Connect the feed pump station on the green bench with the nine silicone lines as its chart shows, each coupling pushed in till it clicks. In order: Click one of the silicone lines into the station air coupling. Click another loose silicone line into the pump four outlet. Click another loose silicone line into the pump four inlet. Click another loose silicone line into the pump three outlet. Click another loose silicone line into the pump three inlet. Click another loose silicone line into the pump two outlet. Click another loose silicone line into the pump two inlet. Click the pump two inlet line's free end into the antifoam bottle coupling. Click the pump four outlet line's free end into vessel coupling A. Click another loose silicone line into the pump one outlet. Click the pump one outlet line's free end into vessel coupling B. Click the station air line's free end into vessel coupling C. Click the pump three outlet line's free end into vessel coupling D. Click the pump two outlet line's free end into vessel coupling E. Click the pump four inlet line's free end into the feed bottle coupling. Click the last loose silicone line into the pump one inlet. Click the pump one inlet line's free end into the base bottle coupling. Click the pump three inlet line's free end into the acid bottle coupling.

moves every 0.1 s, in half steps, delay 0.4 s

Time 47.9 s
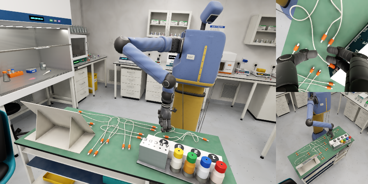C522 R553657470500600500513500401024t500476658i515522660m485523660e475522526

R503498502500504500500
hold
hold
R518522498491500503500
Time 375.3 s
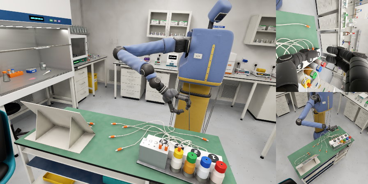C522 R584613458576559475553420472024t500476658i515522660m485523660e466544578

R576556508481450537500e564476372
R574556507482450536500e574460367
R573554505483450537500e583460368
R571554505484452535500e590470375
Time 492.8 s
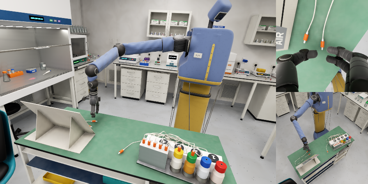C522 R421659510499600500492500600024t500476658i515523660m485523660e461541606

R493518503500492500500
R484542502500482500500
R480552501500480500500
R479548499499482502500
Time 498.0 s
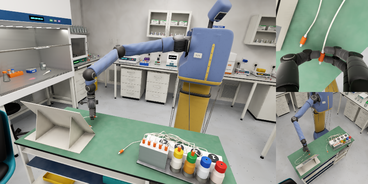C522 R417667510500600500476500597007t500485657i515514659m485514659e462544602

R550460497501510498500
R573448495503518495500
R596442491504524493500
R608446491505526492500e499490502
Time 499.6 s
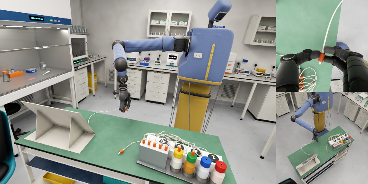C522 R486641503509599508533489594007t500485657i515513659m485514659e461533600

R623486475509526504500e522450395
R624488473510528507500e532426380
R624488471509528508500e544418374
R624492471508528510500e551452378
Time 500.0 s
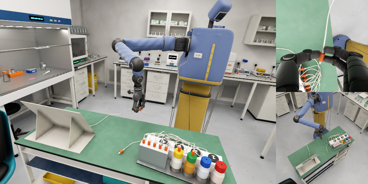C522 R512637498509599513552485584007t500485657i515513659m485514659e462529585

R622494470507528512500e557490382
R622498467507528512500e564510382
R621502464504528512500e572518385
R622502462503528514500e579514385
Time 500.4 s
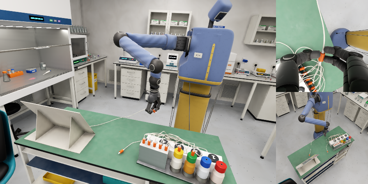C522 R535636493506598517567484572006t500485657i515513659m485514659e470514559

R622506462503528514500e590516387
R624508459502528516500e599518388
R621510457501528517500e606518392
R616512456500528519500
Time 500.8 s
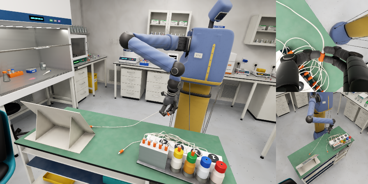C522 R563636484500598520584489554006t500485657i515513659m485514659e484514533

R614512450495528518500
R606524450495526518500e622518415
R597532439495526518500e629516419
R587542428492528519500e633516427
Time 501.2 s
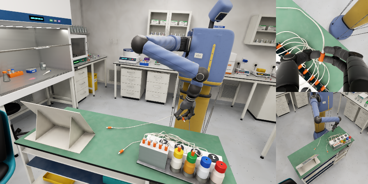C522 R586639476493597522593498537006t500485657i515513659m485514660e505517507

R583550423490528520500e636520438
R580552421489528521500e646520444
R574558419486528522500e646528454
R564556415483526522500e644532465
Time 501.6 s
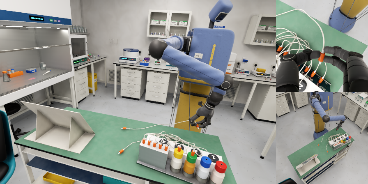C522 R610645461483596522598514514006t500485657i515513659m485514660e533521488

R536558419485522519500e627516477
R507554426487516513500e613488480
R490538441490510508500e572490492
R487524461e535508497
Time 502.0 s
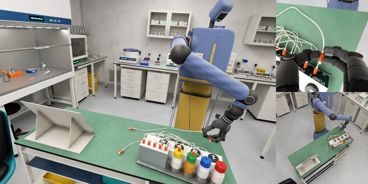C522 R626657443472594520595530491006t500485657i515513659m485514660e565525475

R490512482e509508501
Re496504502
hold
hold
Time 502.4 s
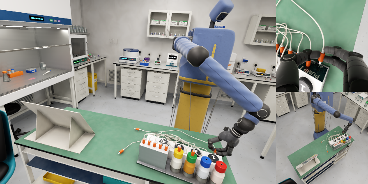C522 R629666430466592518590538479006t500485657i515513659m485514660e589526471

hold
hold
hold
R499498502
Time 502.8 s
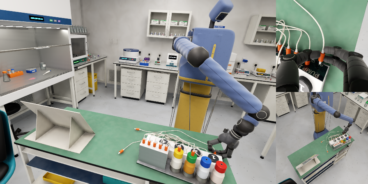C522 R628668427466592517590537479006t500485657i515513659m485514660e590527471

R497500501
hold
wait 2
R500492500497500501500
R497490498497498501500
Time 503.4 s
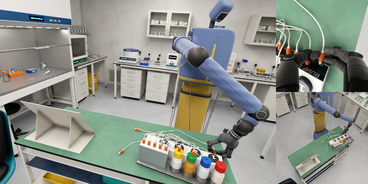C522 R627668427466593517590537479006t500485657i515513659m485514660e589527471

R496492495
R499494494
R498496492
R497498491
R497498491
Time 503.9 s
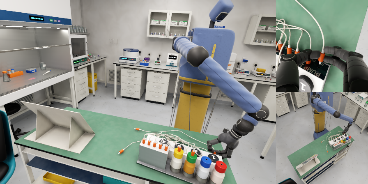C522 R627668426466593516590537479006t500485657i515513659m485514660e589526471

R497496491
R495496492
R497498493
R498498496
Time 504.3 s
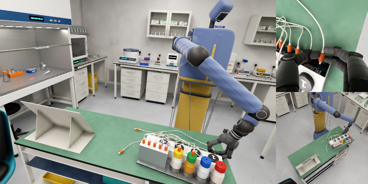C522 R626667424466593516591537479006t500485657i515513659m485514660e589526471

hold
hold
R499498494
R497498491500498500500
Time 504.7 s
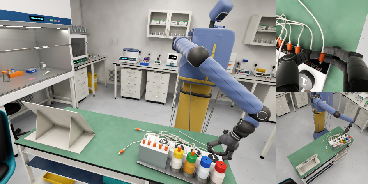C522 R625667422466593516591537479006t500485657i515513659m485514660e590527471

R495496490
R496496488
R494498487
R494498487
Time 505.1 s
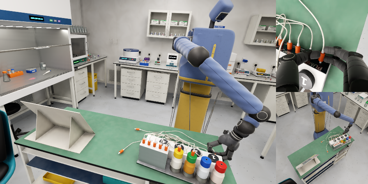C522 R625668422466593516591537479006t500485657i515513659m485514660e590527471

R497498491
hold
R499496497
R500496500
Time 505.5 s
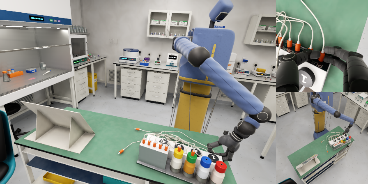C522 R624667420465593515591537480006t500485657i515513659m485514660e591527471

R500496500
hold
R500496500
hold
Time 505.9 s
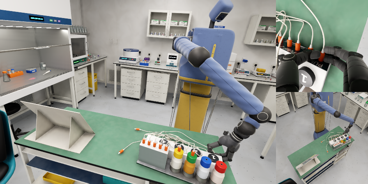C522 R624668420465593515591537480006t500485657i515513659m485514660e591527471

hold
R501496503
R501496506
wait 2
Rt500512493i500489495m500488494
R502496504t500504497i500497498m500496497
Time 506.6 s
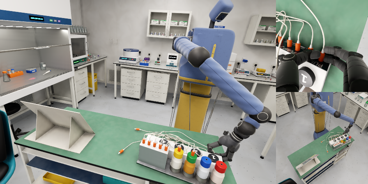C522 R624668420465593515591537480006t500485657i515513659m485514660e591527471

Rt500494501i500506500m500505500
Rt500491502i500509500m500508500
R505490503t500491502i500509501m500508500
R508480503t500494501i500506501
R514468504t500498499i500502500m500502500
R517460506t500500499e511474498
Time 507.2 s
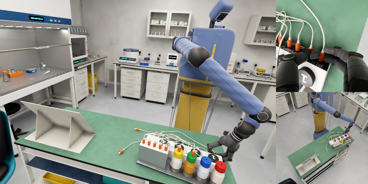C522 R624667420465593515591537480009t500484657i515515659m485516660e590527471

R522454507t500501500
R524450506
R524452506
R520458506e517468499
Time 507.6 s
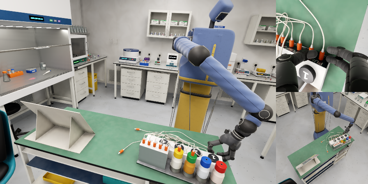C522 R625665420466593515591537480025t500475659i515523660m485523660e590525471

R511476505e517476499
hold
hold
hold
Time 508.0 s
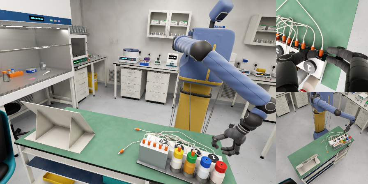C522 R630655421466593515591537480024t500476659i515523660m485523660e592517471

R495490516
R489482536498502499500
R476472563498510496500e445450507
R462466588496520495500e418442513
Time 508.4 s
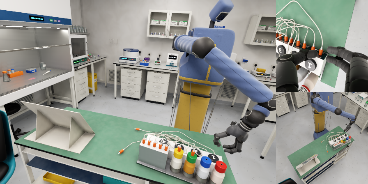C522 R632651421466593515591537480024t500476659i515523660m485523660e594514471

R444462597496528495500e393442521
R426466595497530493500e371456531
R415472588497530493500e358472539
R410478580497532493500e356490545
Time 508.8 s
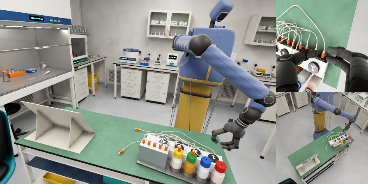C522 R630649426466593515591536479024t500476659i515523660m485523660e586508472

R407480578497532493500e358494553
R403484576497532493500e359492563
R401486572496532495500e366494571
R396488568495532497500e364496581
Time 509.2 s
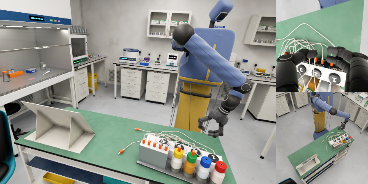C522 R617643446473595516586531460024t500476659i515523660m485523660e560497478

R397492564493530496500e371498588
R394496557493530496500e376500596
R392500552495532497500e383508600
R390504548495532497500e387510608
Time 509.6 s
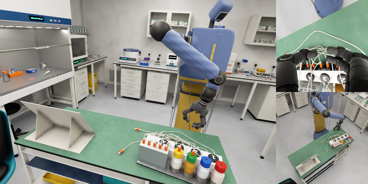C522 R594639464483597517574524437024t500476659i515523660m485523660e530495492

R389510542495532497500e398514610
R387512539494532498500e405516613
R387514534492532497500e416518615
R387516534492532497500e425520616
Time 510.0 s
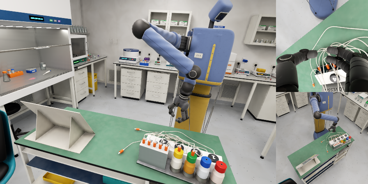C522 R573638476489598515560519423024t500476659i515523660m485523660e503494512

R387520531491534499500e432524616
R388524525491534499500e445526607
R391536513493532500500
R396548499492532502500
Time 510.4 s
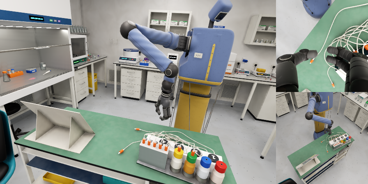C522 R546641486496599512538512408024t500476659i515523660m485523660e483497537

R401552491492532502500e465572575
R409550489490530501500e470580571
R431536493493522500500
R457520496494514501500
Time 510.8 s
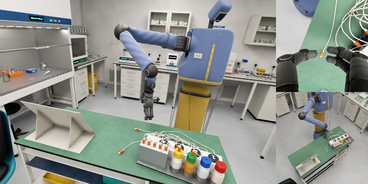C522 R521648491500600507514507401024t500476659i515523660m485523660e470502560

R485508497
R498500499498502503500
hold
hold
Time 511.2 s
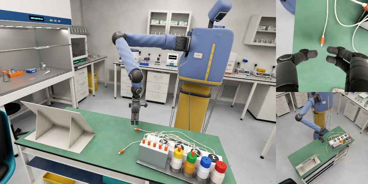C522 R503658489501600502494502400024t500476659i515523660m485523660e465515573

hold
hold
R504496500
R507496500
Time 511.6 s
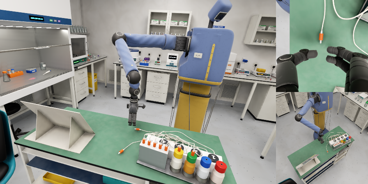C522 R499660489500600500489500401024t500476659i515523660m485523660e465516574

hold
hold
hold
R525518502500494500500
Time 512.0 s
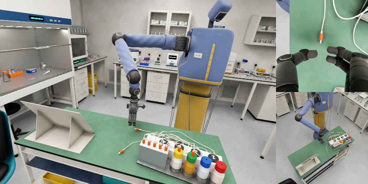C522 R499660489500600500489500401024t500476659i515523660m485523660e465516574

R549542501500490500500
R561552501500488500500e510550470
R559550500500488500500e508558481
R535540501497492501500e506540487
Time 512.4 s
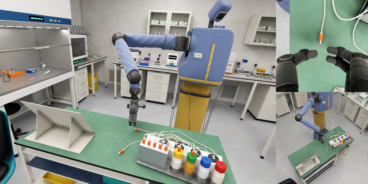C522 R499660489500600500490500401024t500476659i515523660m485523660e465516574

R513530501e503522495
R504522505
R502512501500500500500
R503508499
